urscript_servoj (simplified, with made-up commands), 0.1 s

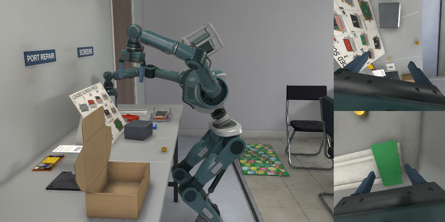R joints 104 32 -114 48 -70 85 -66, 614 -331 53, 1 0 -100, 98 -20 1, 83. L joints 145 42 -126 62 -59 105 -120, 493 375 331, 12 -2 -99, -72 69 -10, 110. Torso joints 267. Base. Camera 561 1782 504, -16 -96 -23, -99 17 -1
right: servoj([1.8073, 0.5635, -1.9901, 0.8413, -1.2291, 1.4863, -1.1473])
right: rq_move(63)
left: servoj([2.5322, 0.7365, -2.1968, 1.0795, -1.0300, 1.8394, -2.1010])
left: rq_move(0)
set_torso([0.267])
set_base([0.000, 0.000, 0.0000])

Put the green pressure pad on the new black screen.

right: servoj([1.7967, 0.5610, -1.9874, 0.8296, -1.2236, 1.4852, -1.1471])
set_base([0.000, 0.000, 0.0001])
